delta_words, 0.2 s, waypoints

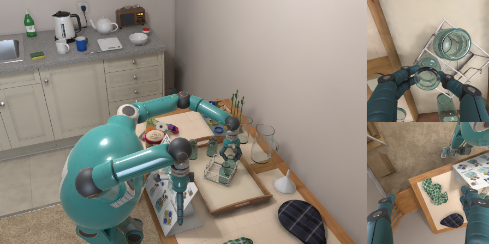R 9 949 832, 0 100 0, -7 0 100, 126, tips 0 -75 146, 12 74 147, -12 74 147. L 290 1337 1490, 6 100 -1, -100 5 -8, 31, tips 0 25 145, 12 -22 146, -12 -23 146. Base. Camera 1454, 1 59 80, 100 -2 0

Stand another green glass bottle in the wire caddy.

R right 0 L left 1 down 5 tipaway 0 open 1t500501500i500498500m500498500 B500500500
